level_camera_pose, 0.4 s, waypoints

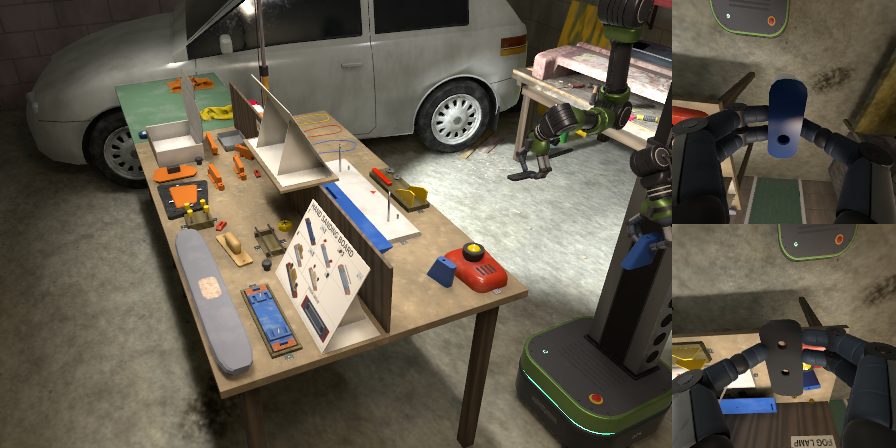R 631 910 1692, -7 100 -3, 43 0 -90, 31, tips 0 -24 128, 12 24 130, -12 24 130. L 827 910 1277, -6 100 -3, 43 0 -90, 22, tips 0 19 129, 12 -20 130, -12 -20 130. Base. Camera 1154, -1 54 84, 100 1 0
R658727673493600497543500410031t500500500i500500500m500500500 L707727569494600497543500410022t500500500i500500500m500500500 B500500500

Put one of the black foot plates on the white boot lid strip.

R658727672493600497543500410016t500513493i500492497m500491497 L707727569494600497543500410008t500491496i500508497m500508497 B507482500
